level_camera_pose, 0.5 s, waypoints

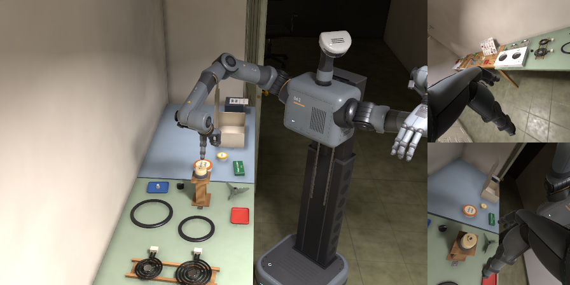R -21 955 1508, 0 100 0, 43 0 90, 96, tips 17 -13 122, 29 106 123, 6 107 125, -13 40 67. L 598 703 1131, 0 100 0, 73 0 68, 96, tips 17 13 122, 29 -106 123, 6 -107 125, -18 -107 121. Camera 1250, 0 52 85, 100 0 0
R495739627500600500543500590096t500500500i500500500m500500500r500500500 L649676533500600500573500568096t500500500i500500500m500500500r500500500

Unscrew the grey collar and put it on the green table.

R485755636500600500580500560096
